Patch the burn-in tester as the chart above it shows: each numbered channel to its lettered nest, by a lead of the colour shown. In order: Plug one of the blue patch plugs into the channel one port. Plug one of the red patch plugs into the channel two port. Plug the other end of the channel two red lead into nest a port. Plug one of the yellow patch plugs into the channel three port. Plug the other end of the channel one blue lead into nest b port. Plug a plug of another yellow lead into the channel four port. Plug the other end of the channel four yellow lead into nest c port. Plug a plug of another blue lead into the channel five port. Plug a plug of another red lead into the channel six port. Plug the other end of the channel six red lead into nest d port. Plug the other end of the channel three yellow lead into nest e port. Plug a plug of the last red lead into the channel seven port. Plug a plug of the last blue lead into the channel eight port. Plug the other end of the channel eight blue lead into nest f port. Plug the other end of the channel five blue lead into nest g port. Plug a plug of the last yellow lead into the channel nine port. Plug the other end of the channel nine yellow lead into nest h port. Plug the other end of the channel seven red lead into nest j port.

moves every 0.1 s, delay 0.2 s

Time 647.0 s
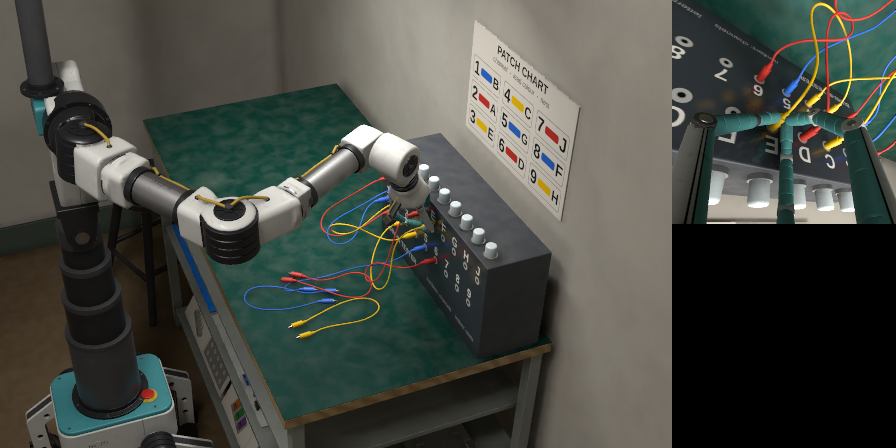C536 R547822691525586544452471583003t500489697i505505697m497506698e452763609

Ri473482484m527481483
hold
hold
R500497503t500515495i481488491m517487490
R496497501t500503499i495497498m504497498
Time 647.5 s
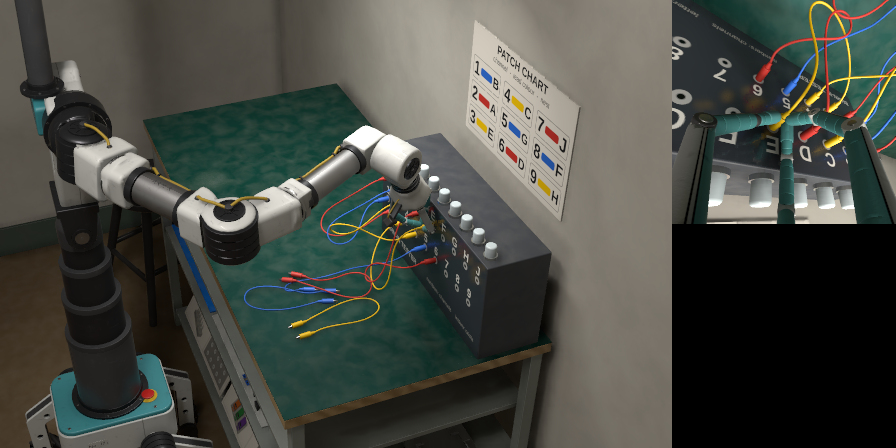C536 R547822691524586545452471583004t500490696i505506697m498506698e452763609

R495497501t500499500i500501500m499500500
Rt500499500i501500500m499501500
Rt500499500i501501500m498501500
Rt500499500i502501500m498501500
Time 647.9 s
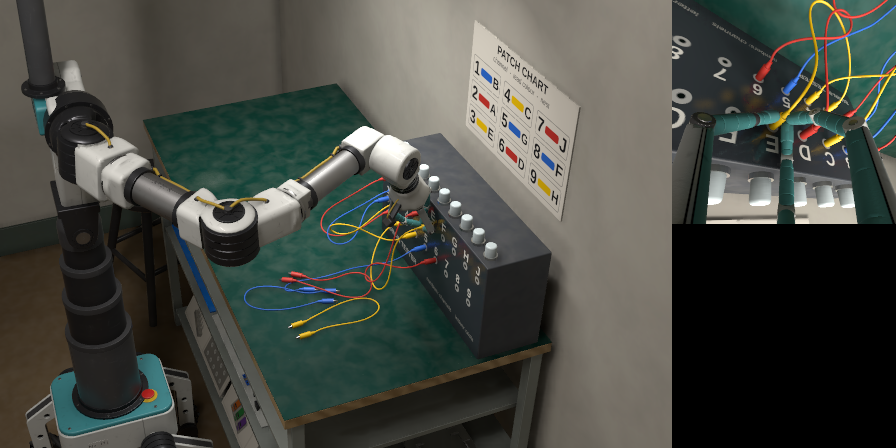C536 R547821691525586545452471583008t500487697i507506698m496507698e451763607

Rt500494500i507504500m493503500
R498499501t500491501i508503501m489504501
Rt500491502i508502502m490503501
R498498500t500497502m494501501
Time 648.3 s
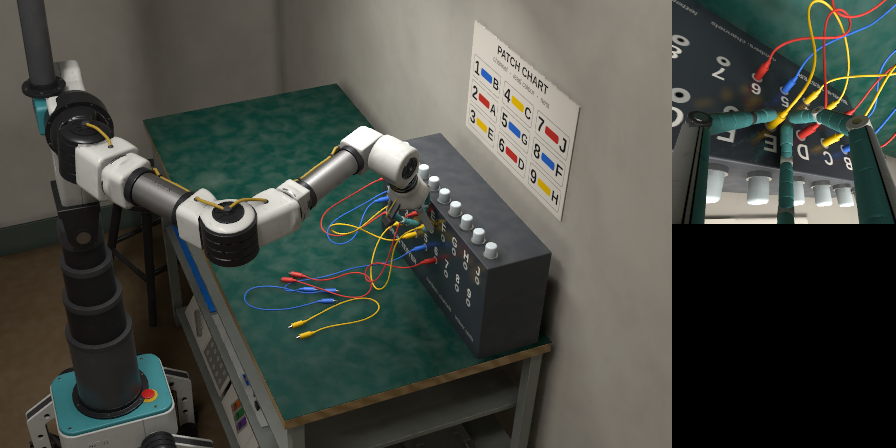C536 R547821691525586545452470583021t500480698i513509698m489510699e451763607

R494490499500501500500t500502501m494500501e497494496
R488481497500504500500t500504500m493500501
R471473491499512499500
R455470487498521499500t500501500m498500500
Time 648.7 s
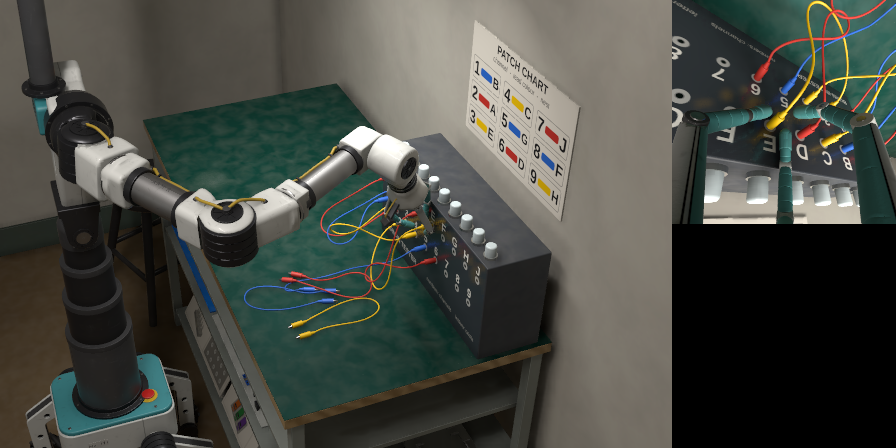C536 R545818690526585545454470584028t500479699i517510699m481510700e450762606

R446473489497531499500m501500500
R447478495497538500500
R455485505496542500500
R463490512496543500500m501500500
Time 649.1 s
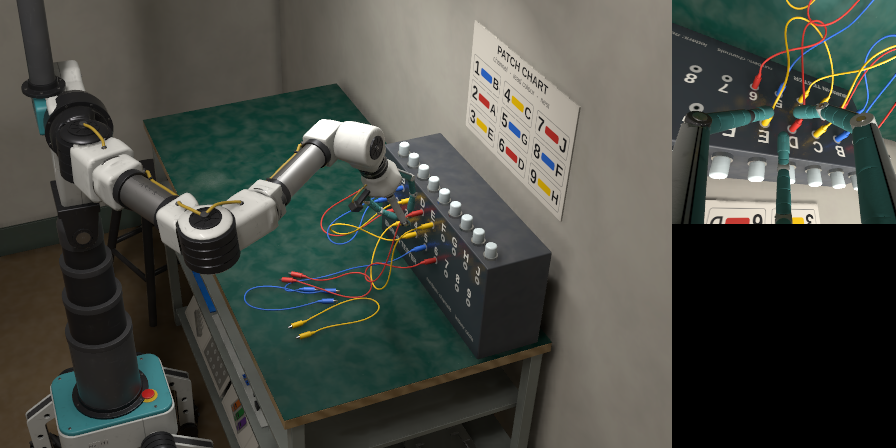C536 R532811686538586533478473594028t500480699i517510699m481510700e441759596

R469494516496544501500e522498522
R472497517497544501500e529497531
R475502516497545501500
R476507516496545502500
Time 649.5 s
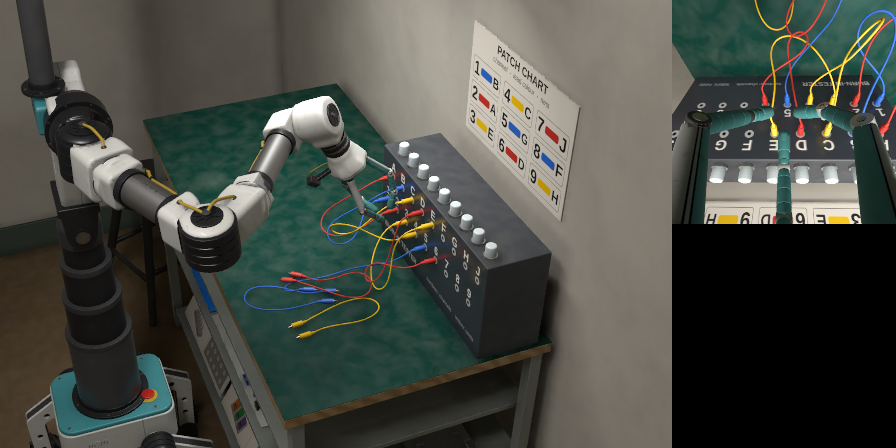C536 R522809688547588509523478595028t500480699i517510699m482510699e446759601

R478512515496545502500
R480515515497544503500e532502548
R481517514497544503500e528493547
R481518513498544503500e524480546
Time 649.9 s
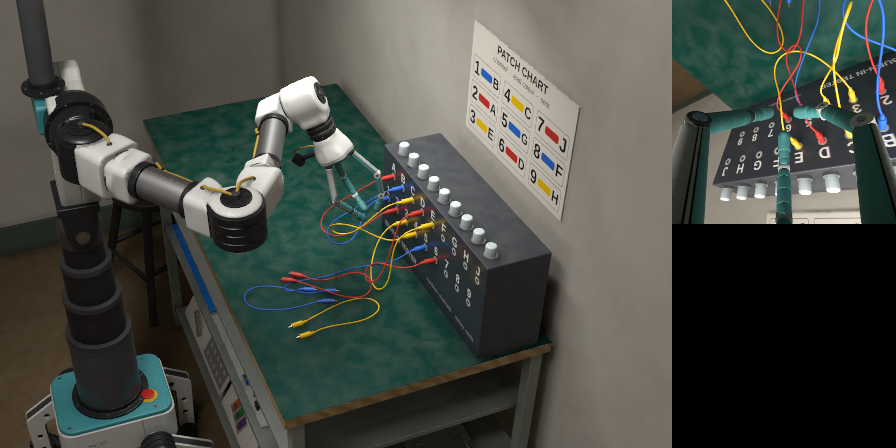C536 R515813691543589484565482574028t500480699i517510699m482510699e457759616

R482517513498544503500e520468545
R482517512498544503500e517464544
R482517511499545504500
R483517510499545504500
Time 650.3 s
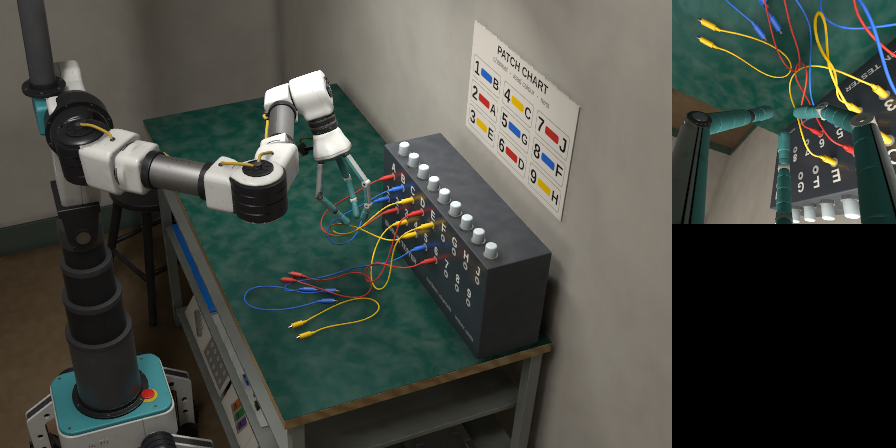C536 R509819694527590465592486536027t500480699i517510699m482510699e465752631

R483517510500545504500
R483518510501544504500
R483518509501544504500
R484519508502544504500
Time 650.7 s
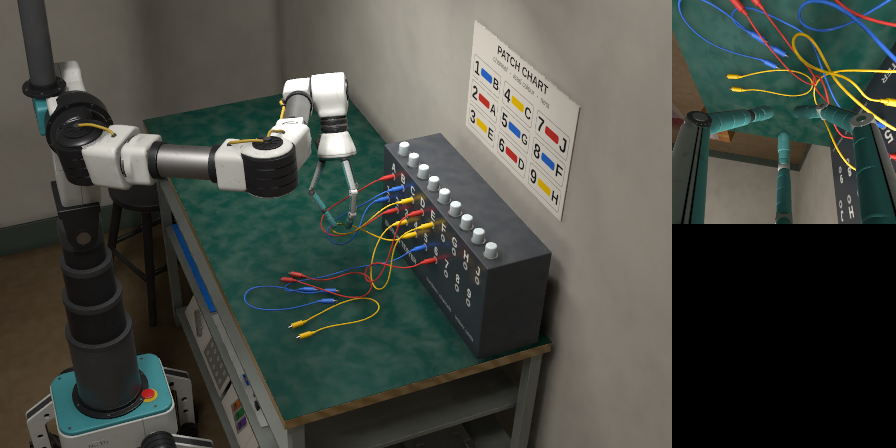C536 R502825696503590457599491488027t500480699i517510699m482510699e468751642

R486520507502544503500
R487522506503544503500
R488523504503544503500
R489524503503544502500e497473496
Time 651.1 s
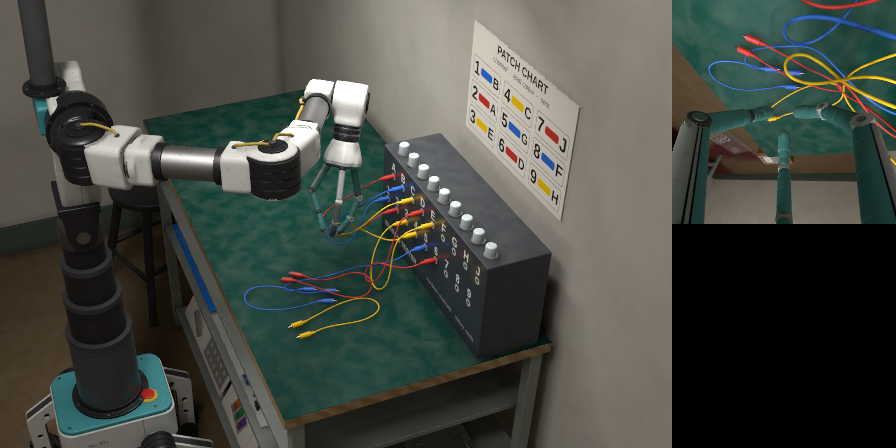C536 R496832699480591463582495443027t500480699i517510699m482510699e469755644

R489524502503544502500e496467493
R489522502503544501500e494474485
R488524501504544501500e492497474
R488524500505544500500
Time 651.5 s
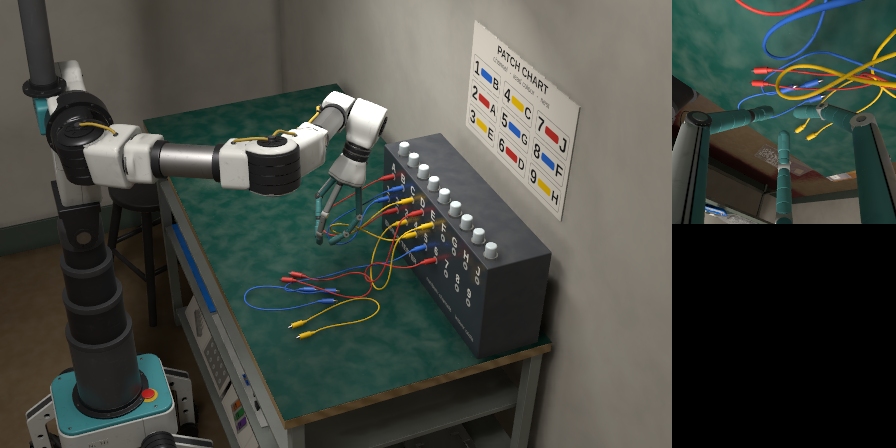C536 R492840701463591479547499412027t500480699i517510699m482510699e468749642

R487525500505544500500
R485526501504544500500
R481530503504540499500
R477535504503535499500
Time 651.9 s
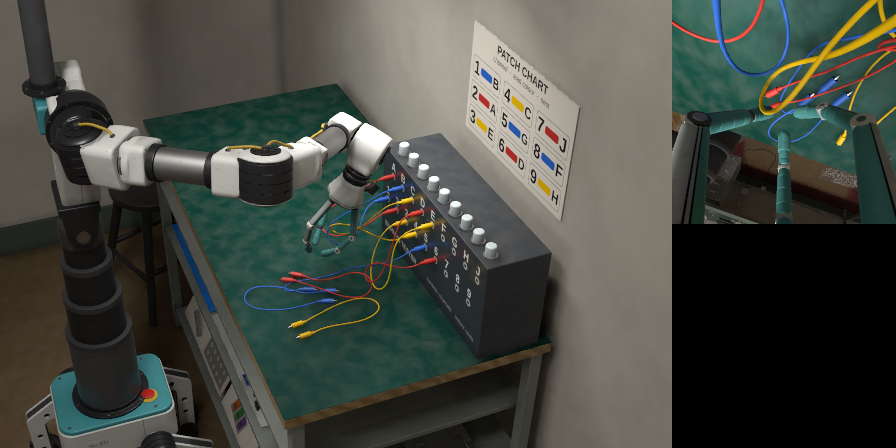C536 R488848703459591503501504400027t500480699i517510699m482510699e465752631

R475535505502524499500e489514476
R477530505e493511486
R484520504e497507494
R490510503e499504498
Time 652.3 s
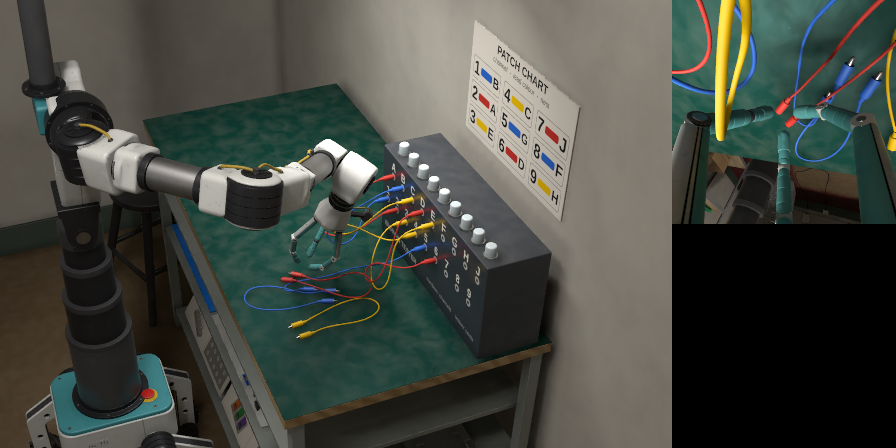C536 R481859705463591517470506405027t500480699i517510699m482510699e461756622

hold
hold
R499499500
hold
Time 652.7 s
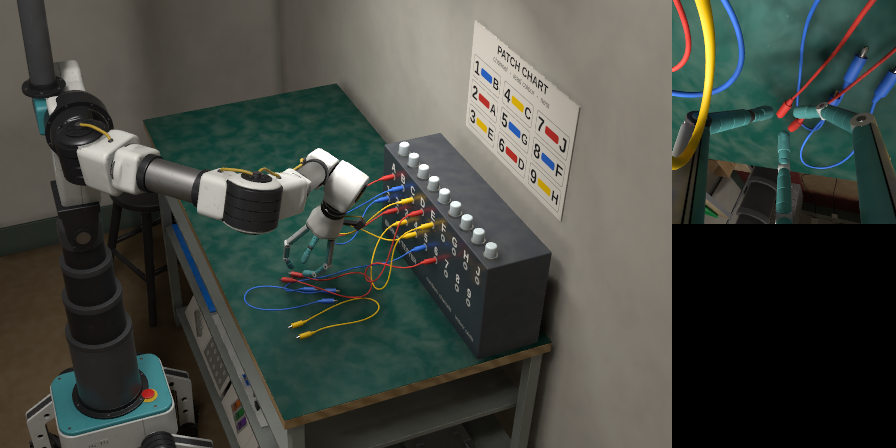C536 R479862705463591518469507405027t500480699i517510699m482510699e460757621

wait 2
R498507500501501500500
R498515500
R497520500
R498520500
R498514501
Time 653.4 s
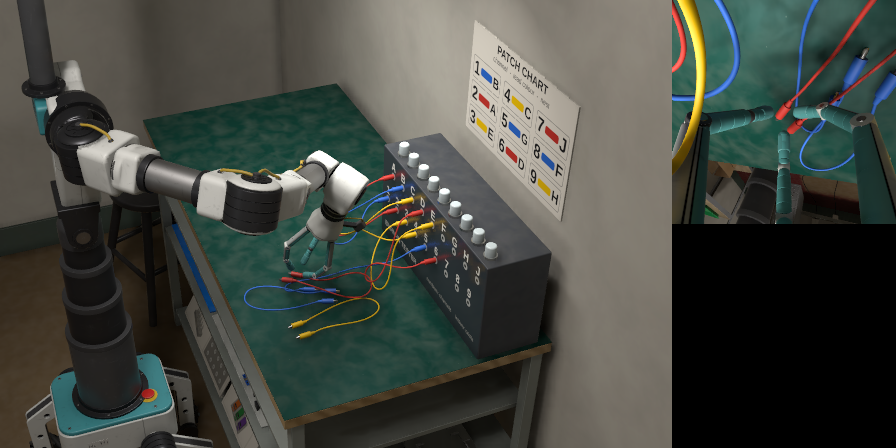C536 R479865705463591519468507405027t500480699i517510699m482510699e461759621

R499509501
Ri505502502
R498505501i508503503
Ri512504504
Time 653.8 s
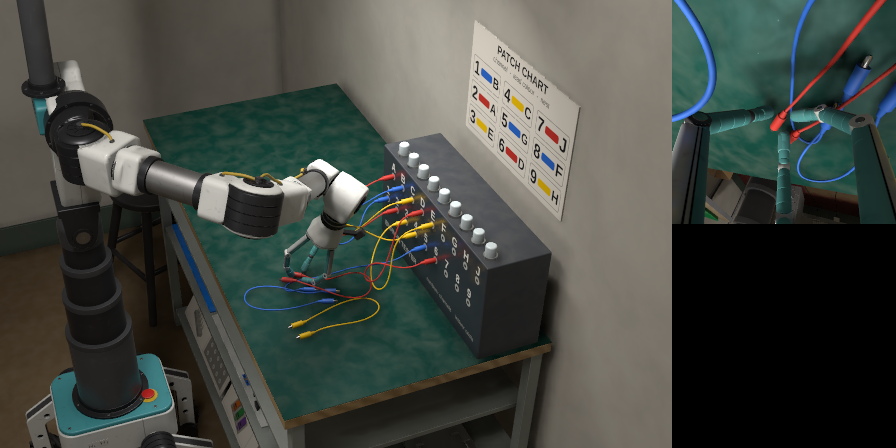C536 R479869705464591520468508405023t500480699i510508696m482510699e461761622

Ri514505505
Ri516505506
Ri518506507
Rt500502500i511503506m502498500
R496505500t500504500i504500504m504497500
R495507500t500504500i503500503m504497500
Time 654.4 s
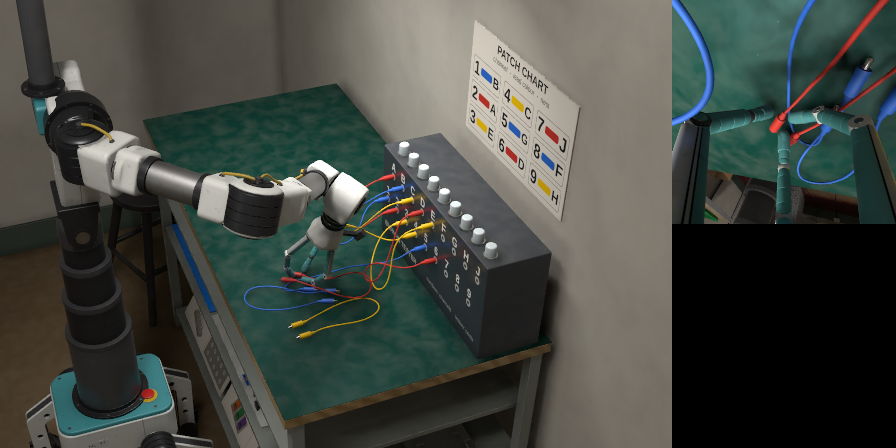C536 R479869705464591520468508405022t500480699i509507696m482510699e461761622

R495511501t500504500i502499503m504498500
R495513501t500504500i503500503m504498500
R495513500i503499504m504498500
Rt500498501i503499503m501500500
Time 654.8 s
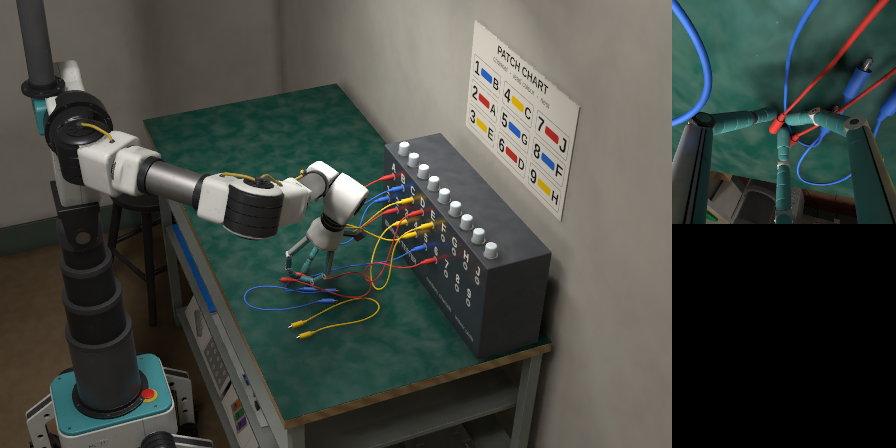C536 R480870706464591520468509406011t500485699i504505696m487507700e461761622

Rt500502500i503498502m506497498
Rt500510497i494493497m515491493
Rt500517495i486489493m524486489
Rt500519494i483488491m524485488
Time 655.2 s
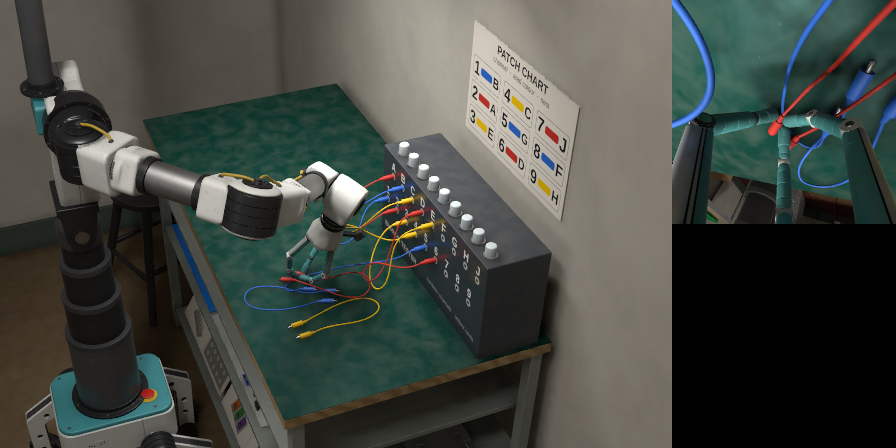C536 R480870706465591521468509406008t500486698i502504696m490507699e461762622

hold
hold
Rt500517495
hold
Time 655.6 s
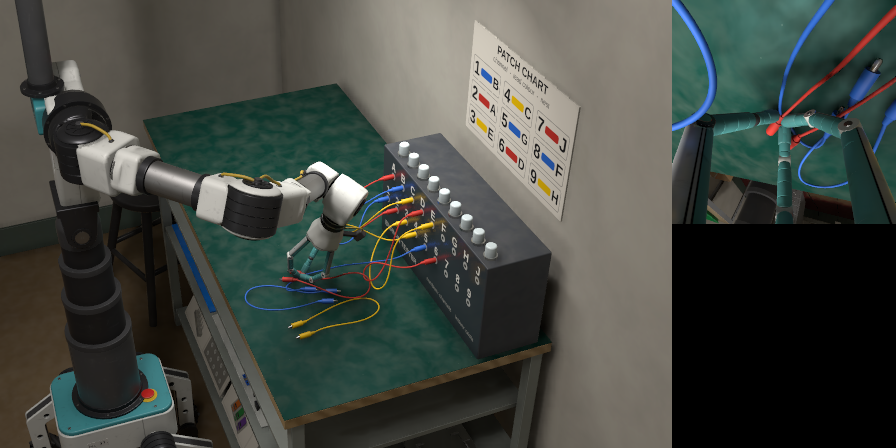C536 R480870706464591521468510406003t500488697i501502696m493505698e461762622

R496508498498500501500t500515496i487491493m519488491
R498501499500500500500t500506499i499498498m507495496
R499497500t500495502i512505503m494503501
R499497501t500492503i517508504m489505502
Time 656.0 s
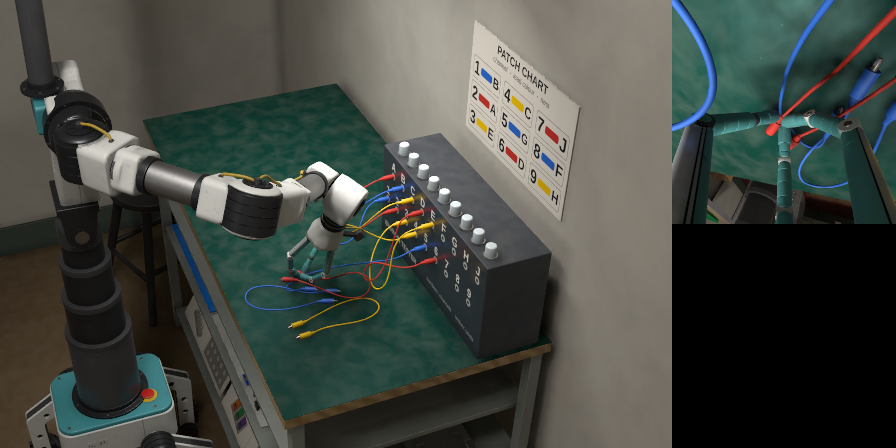C536 R480870706464591521468510406003t500488697i501502696m493505698e461762622

Rt500491502i518509504m487506502
Rt500495501i519509504m492504501
Rt500499500i520509504m498501500
Ri520508505
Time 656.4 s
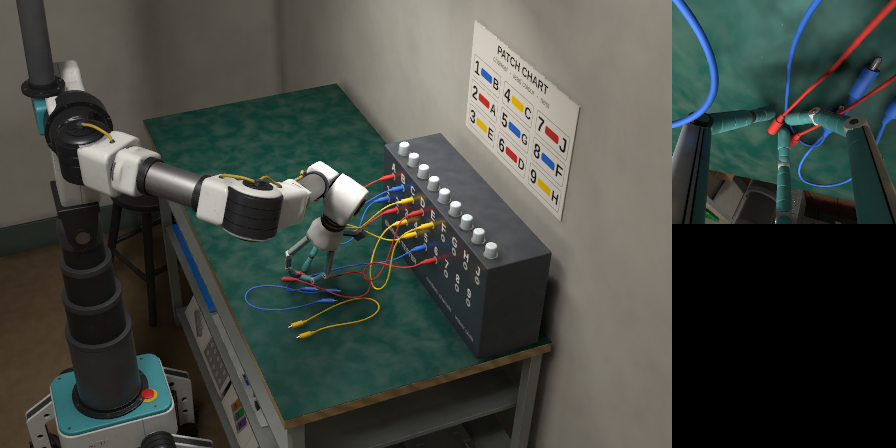C536 R480869706464591522468510406022t500479699i508506696m482511699e461761622

Ri520508505
Ri520508506
R499501499t500502499i507502503m503498499
R499499499t500507498i498497501m509495497
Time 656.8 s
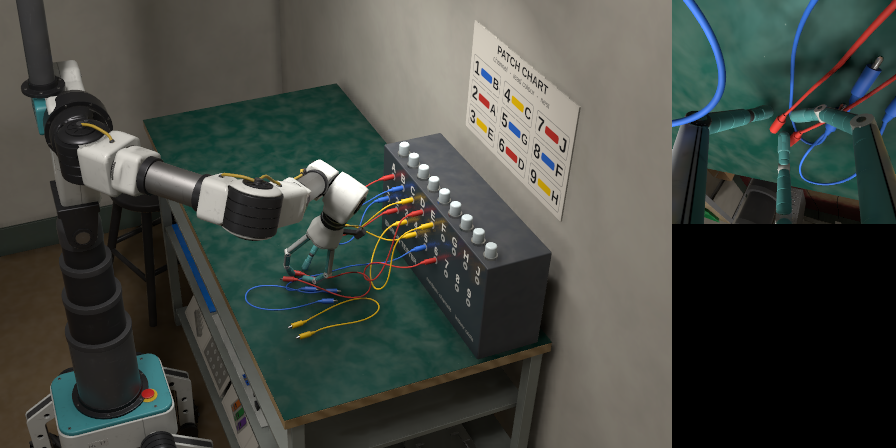C536 R480869707464591522468510406026t500479699i512509696m481511699e461761622

R499496499t500512496i491493498m515491495
R498493500t500498501i507503503m497501501
R498492501
hold
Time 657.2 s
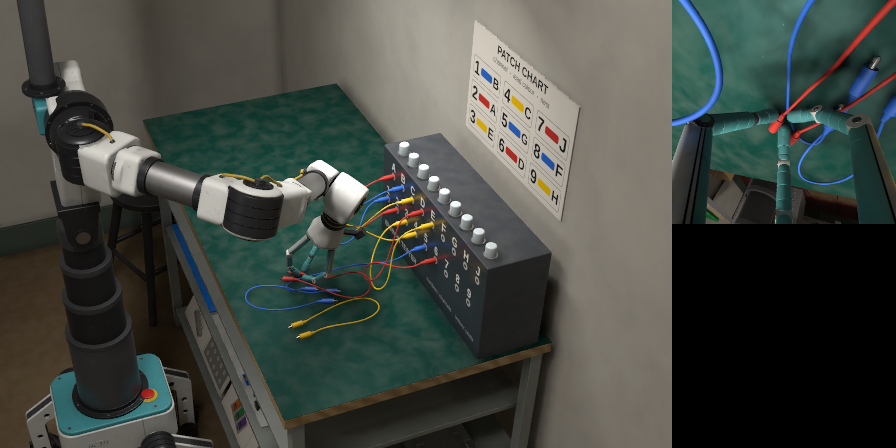C536 R480868706464591521468510406016t500484698i512507698m488507697e460761621

R499496501i503502501m497502501
hold
hold
hold
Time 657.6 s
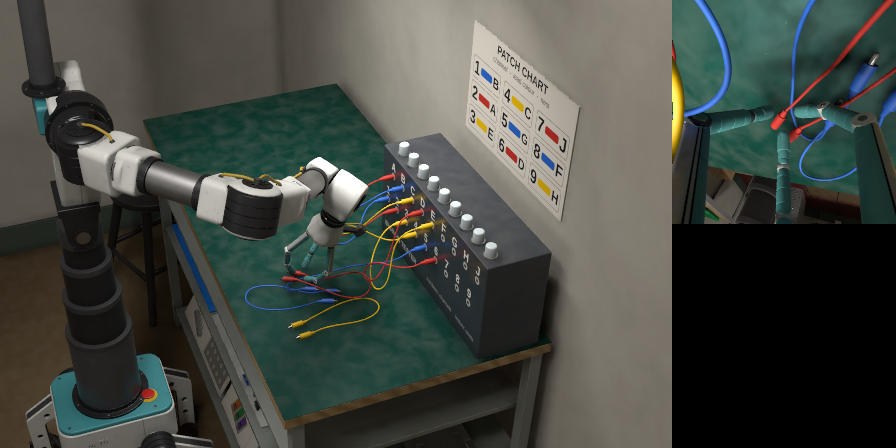C536 R480867706464591521468510406028t500480699i518511700m482510699e460760621

R494499502499499500500
R491500504498497501500e503497506
R491504504i499500500
R493508504
R496510502
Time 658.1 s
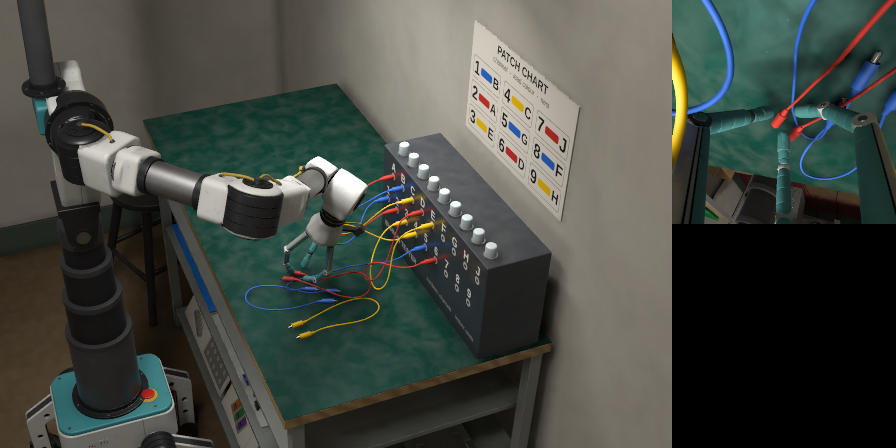C536 R478867707464591520470509405028t500480699i518511700m482510699e461760623

R497509501i502500501
Ri505501502
Ri508503503
Ri511504504
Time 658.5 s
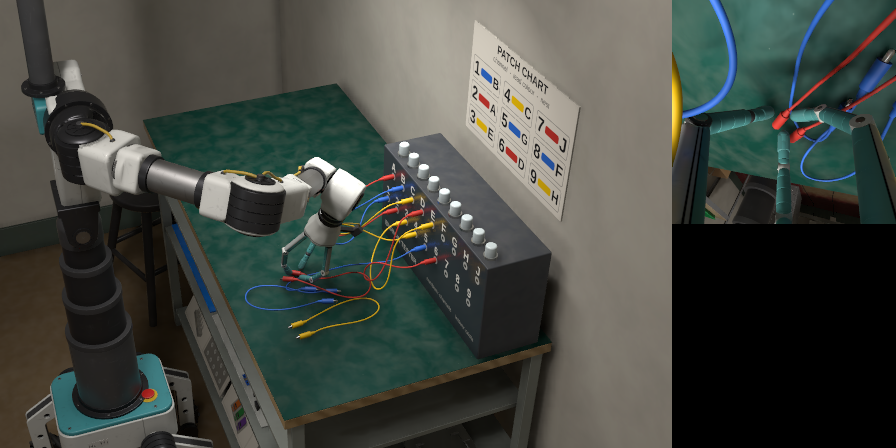C536 R478869707463591519471508405022t500480699i510507696m482510699e462760624

Ri513505505
Ri515505506
Ri517506506
Ri519507507
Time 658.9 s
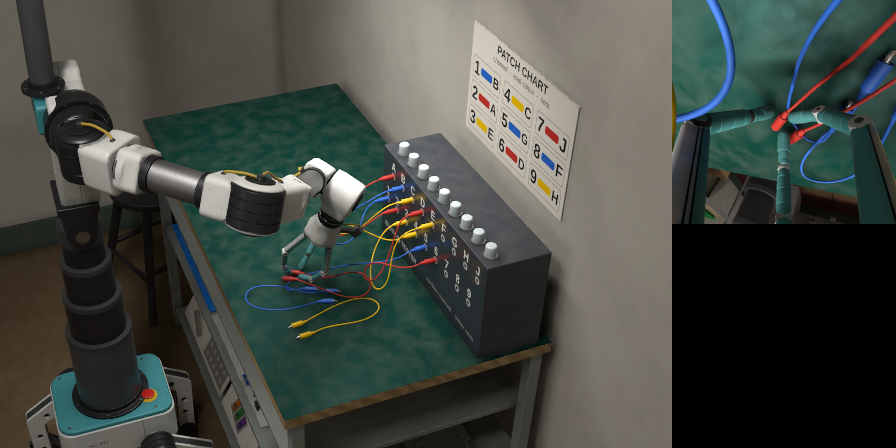C536 R478869707463591519471508405022t500480699i510507696m482510699e462760624

Rt500502500i510503505m502499500
R497505499t500505500i504500504m504498500
Ri502500503
R496506499t500505500i502500503m504498500
R496506500t500500501i503500503m504498500
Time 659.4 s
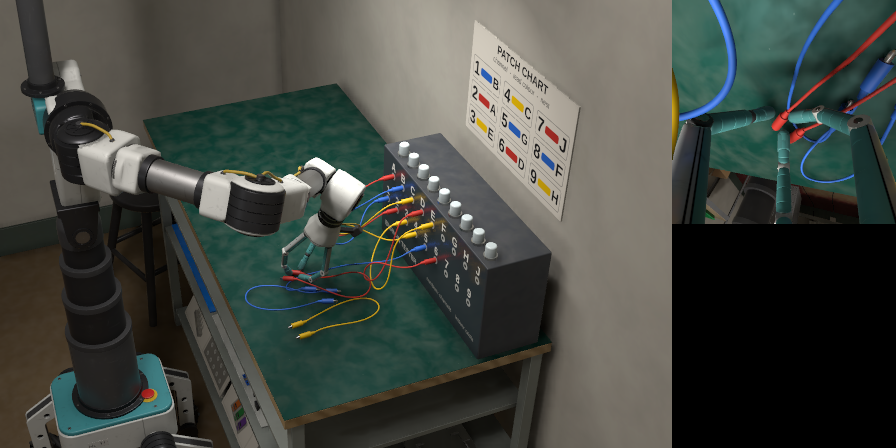C536 R478869707463591519471508405016t500483699i508506696m485509699e462761624

Ri507502503m504498500
Rt500499500m504498500
Rm504498500
Rm504497500
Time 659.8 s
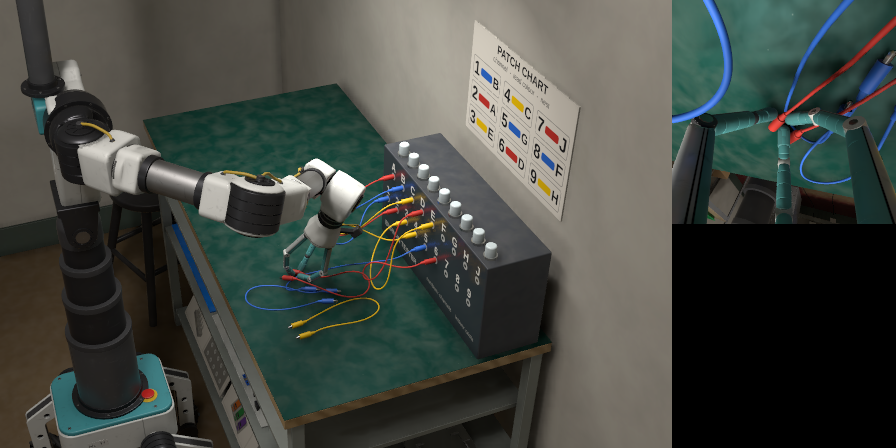C536 R478869707464591519471509405011t500484700i506505696m489506699e462761623

Rt500504499i502499502m505497498
R497506500t500512496i492494497m514492493
Rt500520493i483489493m522487488
Rt500521493i482487492m522486489
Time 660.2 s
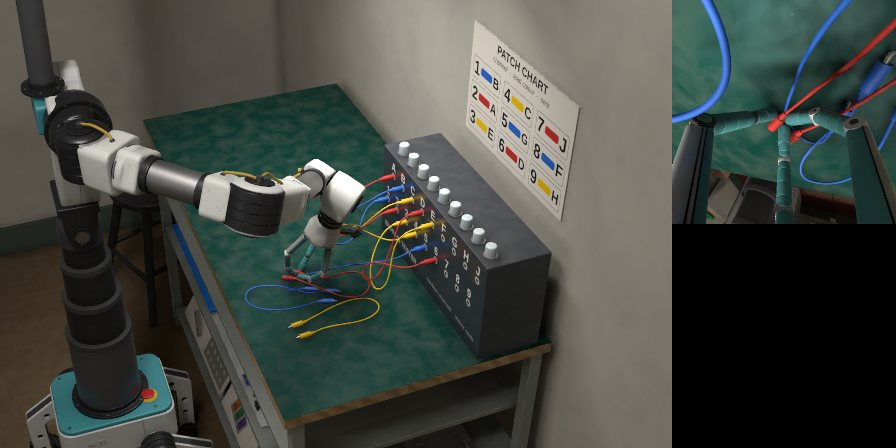C536 R478870707464591519471509405008t500484699i505505696m493505699e462761623

Rt500520493
hold
hold
R497499499
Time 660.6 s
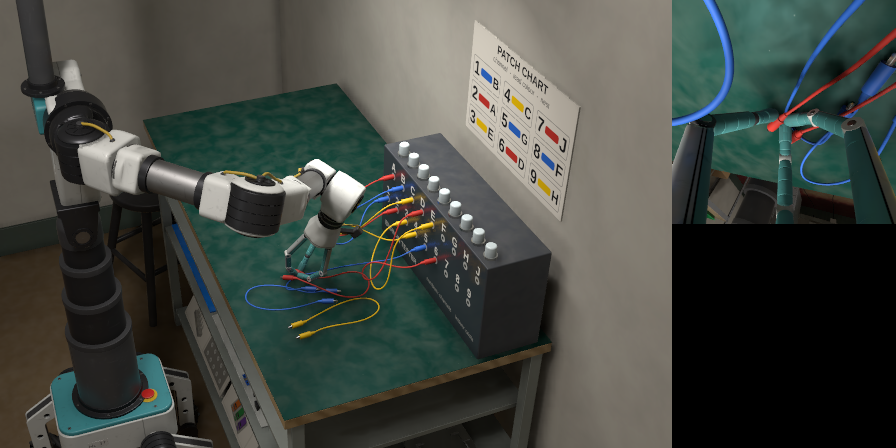C536 R478870708463591520471509405005t500486698i503505696m495505698e462761624

R497492499
R498482499
R499472500499500500500t500516495i487490494m516488492
R499466500t500513496i490492495m513490493
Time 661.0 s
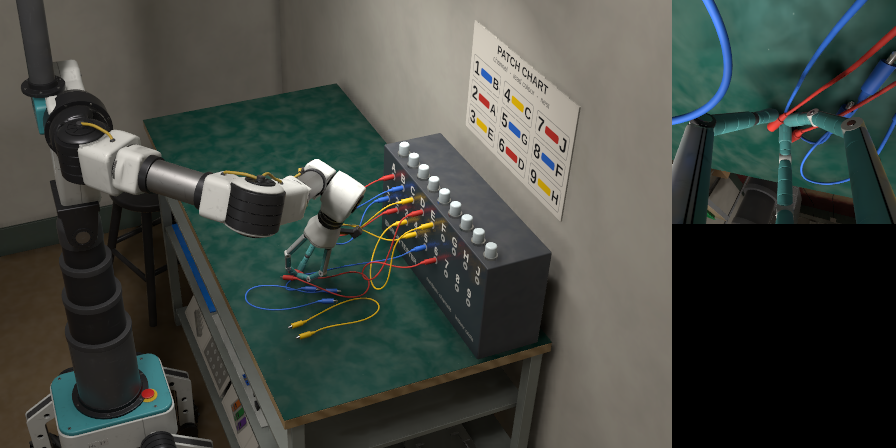C536 R477868707463591519471508405005t500486698i504504696m496505698e461760623

R499467499
R500475498
R499485499
hold
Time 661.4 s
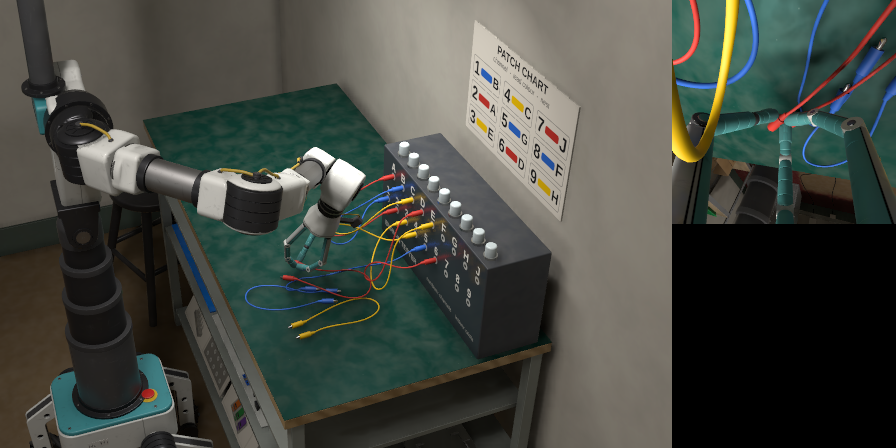C536 R478860707463591519471508405005t500486698i504505696m495505698e460756621

hold
hold
hold
R502490498500497500500
